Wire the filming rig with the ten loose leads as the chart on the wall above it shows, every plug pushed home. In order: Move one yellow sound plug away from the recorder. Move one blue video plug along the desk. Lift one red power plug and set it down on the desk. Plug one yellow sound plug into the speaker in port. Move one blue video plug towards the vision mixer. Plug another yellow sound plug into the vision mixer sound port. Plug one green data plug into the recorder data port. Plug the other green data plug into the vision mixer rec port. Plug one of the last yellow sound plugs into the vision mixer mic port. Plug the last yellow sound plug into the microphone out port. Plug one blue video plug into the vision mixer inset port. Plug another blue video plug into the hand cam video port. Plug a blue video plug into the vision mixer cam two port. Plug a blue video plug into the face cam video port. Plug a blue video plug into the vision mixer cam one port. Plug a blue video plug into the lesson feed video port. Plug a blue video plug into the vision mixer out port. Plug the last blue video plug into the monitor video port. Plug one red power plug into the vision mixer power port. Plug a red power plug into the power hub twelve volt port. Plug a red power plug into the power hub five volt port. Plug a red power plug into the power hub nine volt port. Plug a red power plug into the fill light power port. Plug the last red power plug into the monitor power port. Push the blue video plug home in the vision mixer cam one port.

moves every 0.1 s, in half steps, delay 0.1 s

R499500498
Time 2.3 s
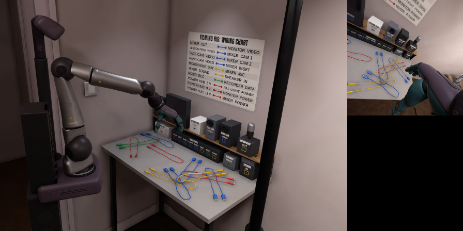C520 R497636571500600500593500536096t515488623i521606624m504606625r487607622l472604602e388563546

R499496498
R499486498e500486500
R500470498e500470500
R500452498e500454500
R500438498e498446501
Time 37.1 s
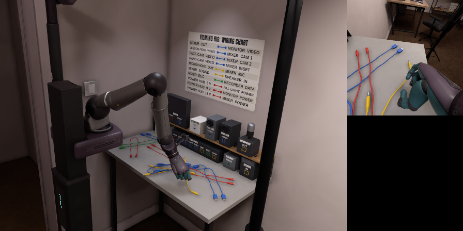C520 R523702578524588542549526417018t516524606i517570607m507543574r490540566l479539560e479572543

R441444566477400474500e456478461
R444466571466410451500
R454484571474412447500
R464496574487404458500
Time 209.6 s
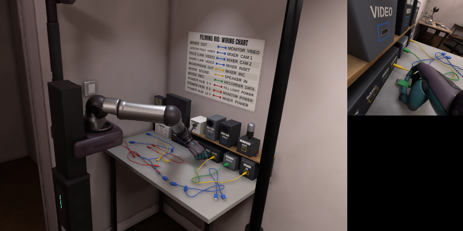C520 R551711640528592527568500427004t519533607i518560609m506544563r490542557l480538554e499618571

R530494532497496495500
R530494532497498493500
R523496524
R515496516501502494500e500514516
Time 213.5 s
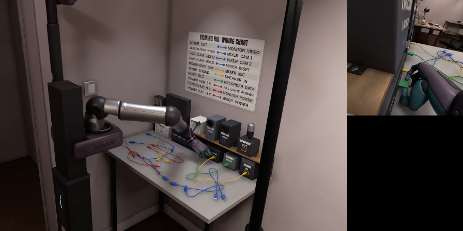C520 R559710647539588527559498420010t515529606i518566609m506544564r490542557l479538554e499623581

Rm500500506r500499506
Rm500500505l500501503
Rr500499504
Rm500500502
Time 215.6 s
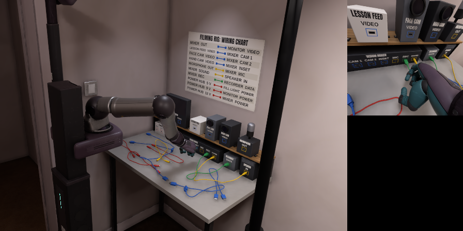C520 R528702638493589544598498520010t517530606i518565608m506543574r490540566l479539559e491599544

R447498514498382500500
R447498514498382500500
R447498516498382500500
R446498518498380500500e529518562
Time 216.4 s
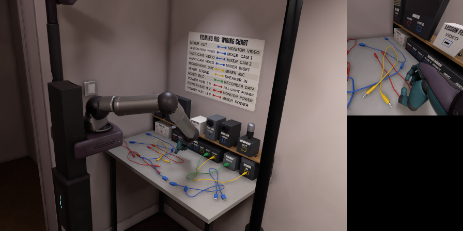C520 R510702642458591505511500599010t517530606i518565608m506543574r490540566l479539559e495598555

R439500523500382500500
R438504520500382500500
R436510520500386500500
R439514516500394498500
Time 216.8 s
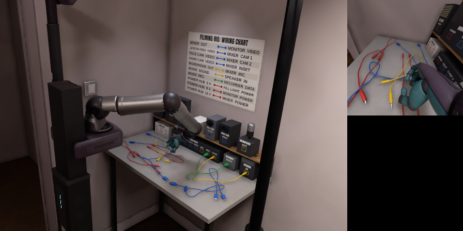C520 R501702644464591479450500587010t517530606i518565608m506543574r490540566l479539559e498602572

R446516512500410498500
R459512507500430498500
R472508504500454500500
R483504502500474500500
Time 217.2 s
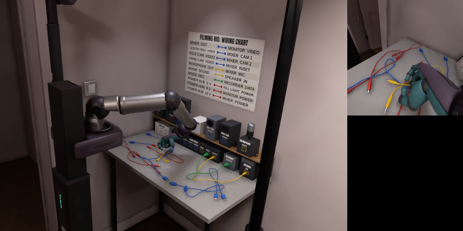C520 R494705646478591466416500554010t517530606i518565608m506543574r490540566l479539559e499605588

R492502500
hold
hold
hold
R492504492
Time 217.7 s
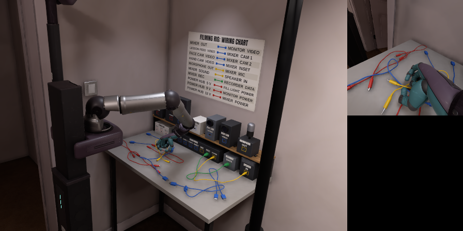C520 R492705646481591464412500547010t517530606i518565608m506543574r490540566l479539559e498606591

R484508482503500497500
R470518462507500496500
R459524445512502494500
R450532433514502493500e503490425
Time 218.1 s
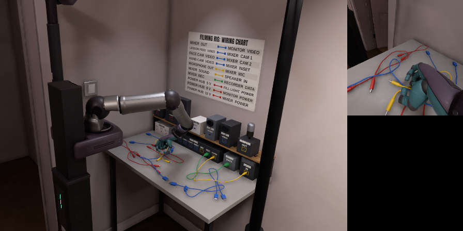C520 R490707643482592466412500547010t517530606i518565608m506543574r490540566l479539559e499605589

R448534432514502493500e501492424
R456536444512500494500e501502436
R468536462509500496500
R483532484502500499500
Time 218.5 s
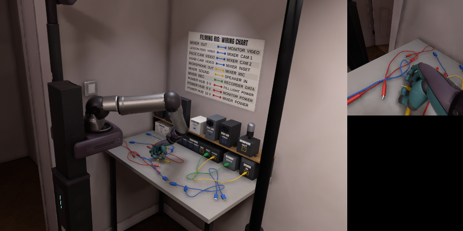C520 R483713633485595472412500548010t517530606i518565608m506543574r490540566l479539559e499603578

R497526503498500501500
R509516523493500504500
R515510532488500506500
R518504535486500507500i499500499
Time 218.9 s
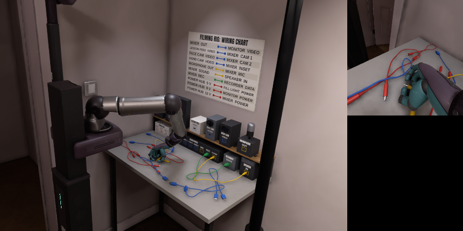C520 R482717634484594471412500548010t517530606i518565608m506543574r490540566l479539559e499606578

R518502535486500505500
R514502528491500504500
R510500519493500503500
hold
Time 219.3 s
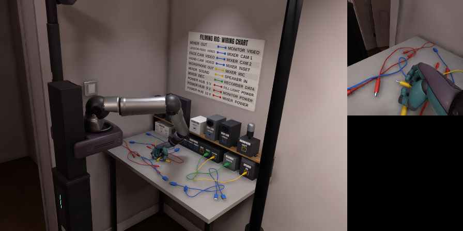C520 R485717639481592465412500548009t517530606i518565607m506543574r490540566l479539559e499610586

R501500504
Ri499500501
hold
hold
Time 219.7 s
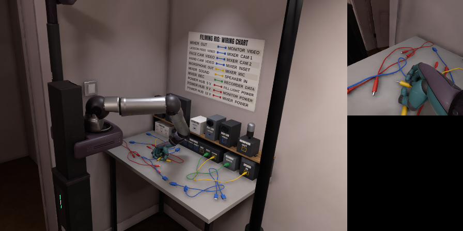C520 R486717639481591464412500548009t517530606i518564607m506543574r490540566l479539559e499611588

Rt500504500i500496500
Rt500505500i500495500
hold
Ri500495500
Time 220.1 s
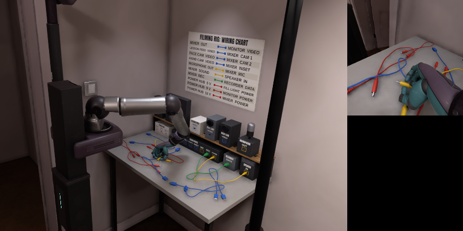C520 R485717640481591464412500548004t517533606i518561608m506543574r490540566l479539559e499611588

Ri500495500
Rt500501500
Rt500502500i500495500
Rt501502498i501496498
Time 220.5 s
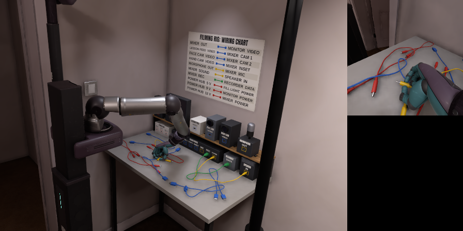C520 R485717640481591464412500548001t517535606i518558608m506543574r490540566l479539559e499611588

R500502498t502514492i503485491m500500498r500501498l500500498
Rt504524483i506477482m500500497r500500497
Rt504527480i506475479m500500497l501500497
R499502498t504527480m500500497r500500497
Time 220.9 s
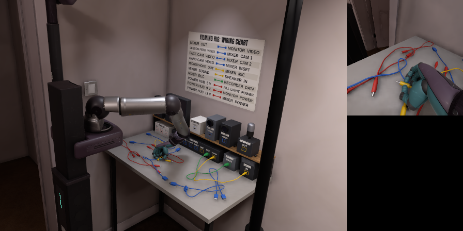C520 R486717640481591464412500548000t518536606i519556607m506543572r490540564l478539558e499611588

Rt504527480m500500497r500500497l501501497
Ri506474479m500500497
Rm500500497r500500497l500500498
Rt504527479m500500497l500500498
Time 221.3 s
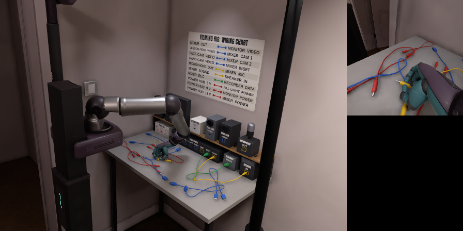C520 R486717640481591464412500548000t518537606i519556608m507543568r490540561l479540555e499611588

hold
Rm500500497r500501498l500501498
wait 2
Rt504527479i506473478m500501499r500501499l502497502
Rm500501499
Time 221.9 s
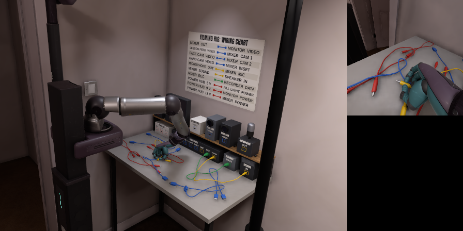C520 R486717640481591464412500548000t518537606i519556608m507544564r490541558l479540552e499611588

hold
Rl501500501
hold
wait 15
R499494498
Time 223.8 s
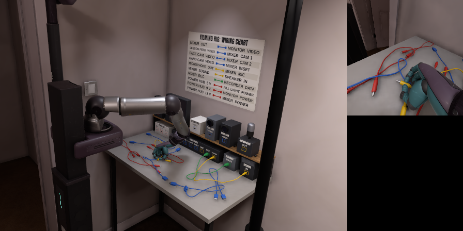C520 R486717640481591464412500548000t518538606i519556608m507544563r490541557l480538554e499611588

R498482500
R496454507498506501500
R493422519495512503500
R491388537493522504500
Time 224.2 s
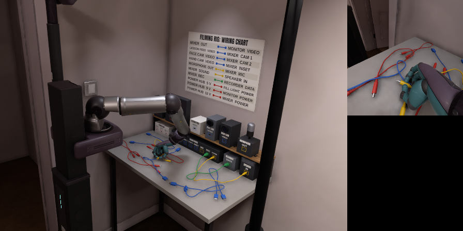C520 R486714640480591464413500549000t518538606i519556608m507544563r490541557l480538554e499609587

R488362553490530508500
R484342566490540508500
R483332574489548510500
R484326578492558508500
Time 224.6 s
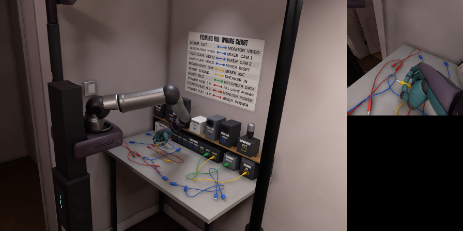C520 R484693648471589464422500563000t518538606i519556608m507544563r490541557l480538554e498597587

R488324579495564505500e467398467
R491322580497568503500
R492322578500570502500
R493320572501572502500
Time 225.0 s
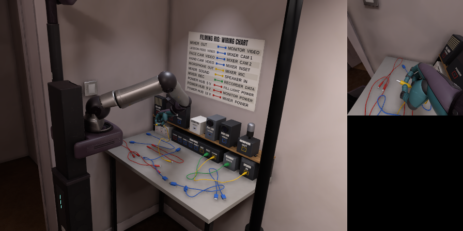C520 R482665661458587473447501585000t518538606i519556608m507544563r490541557l480538554e493581583

R494318562501570502500
R495314546502568500500
R497312530500564500500
R500318516500558500500
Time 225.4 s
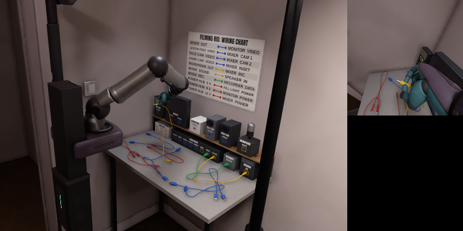C520 R481637672451587491482500598000t518538606i519556608m507544563r490541557l480538554e482562577

R500332508500552500500
R499366504502542500500
R498402501501530502500
R498442500
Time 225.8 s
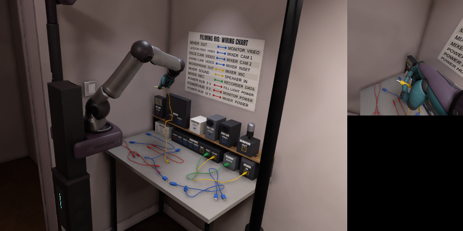C520 R481612674451587504509500600000t518538606i519556608m507544563r490541557l480538554e465546571

R500470498500508502500
hold
hold
hold
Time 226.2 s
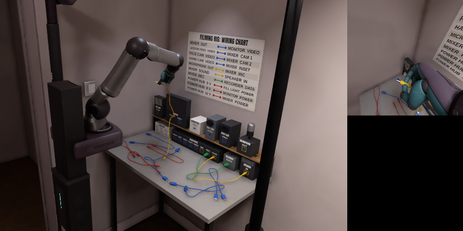C520 R481607674450586507515501599000t518538606i519556608m507544563r490541557l480538554e460542571

hold
hold
hold
hold
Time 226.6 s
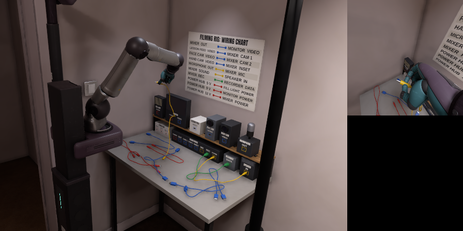C520 R481607674450586507515501599000t518538606i519556608m507544563r490541557l480538554e460542571

hold
hold
R497488495499506498500
R496474491497514495500
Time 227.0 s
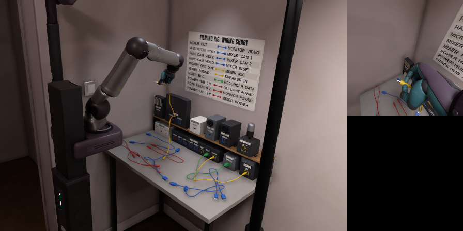C520 R481607674450586507515501599000t518538606i519556608m507544563r490541557l480538554e460542571

R495450486494528492500
R493434484490538491500
R493424484488544491500
R493424484488542491500
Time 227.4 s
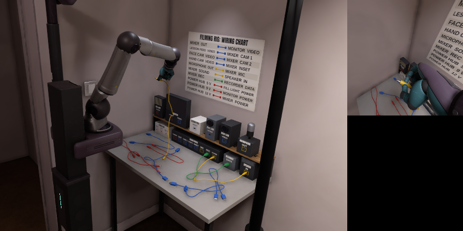C520 R481600672455588510529503596000t518538606i519556608m507544563r490541557l480538554e450537570

R495434486489538493500
R497442487491532494500
R496450489491530496500
R496452489491528496500
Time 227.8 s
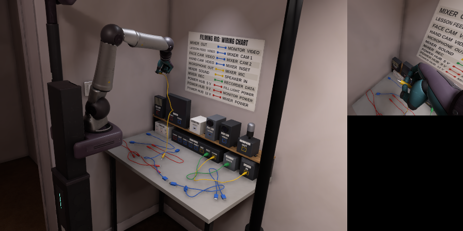C520 R481590671460591514548507588000t518538606i519556608m507544563r490541557l480538554e433530573

R496452489490526498500
R497452487490526498500
R499452485490528498500
R503454480490532498500
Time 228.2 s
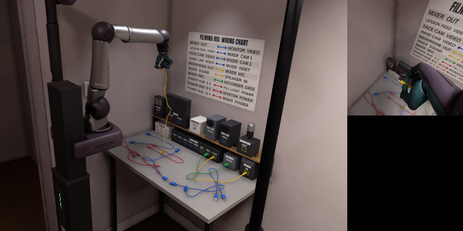C520 R481583669464592515560511579000t518538606i519556608m507544563r490541557l480538554e423528576

R508452473490540498500
R512448466488548499500
R518444457485556501500
R523444448483560502500
